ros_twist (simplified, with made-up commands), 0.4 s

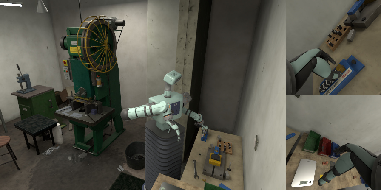R 430 -318 1374, 1 0 -100, 100 0 1, 81, tips 13 -10 103, 18 89 104, 3 90 105. L 109 477 930, 0 3 -100, -88 -48 -1, 16, tips 13 -19 105, 13 -59 105, 6 -37 61. Base. Camera 1184 -1066 2083, -78 51 -37, 55 83 0

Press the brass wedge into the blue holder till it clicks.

right_twist: {linear: {x: 0.000, y: 0.000, z: 0.000}, angular: {x: 0.00, y: 0.00, z: 0.00}}
right_gripper: {position: 0.081}
right_thumb: {thumb_x: 0.000, thumb_y: 0.000, thumb_z: 0.000}
right_index: {index_x: 0.000, index_y: 0.000, index_z: 0.000}
right_middle: {middle_x: 0.000, middle_y: 0.000, middle_z: 0.000}
left_twist: {linear: {x: -0.090, y: -0.027, z: 0.050}, angular: {x: -0.21, y: 0.30, z: 0.00}}
left_gripper: {position: 0.016}
left_thumb: {thumb_x: 0.000, thumb_y: 0.000, thumb_z: 0.000}
left_index: {index_x: 0.000, index_y: 0.000, index_z: 0.000}
left_middle: {middle_x: -0.002, middle_y: 0.000, middle_z: 0.002}
cmd_vel: {linear: {x: 0.000, y: 0.000}, angular: {z: 0.000}}
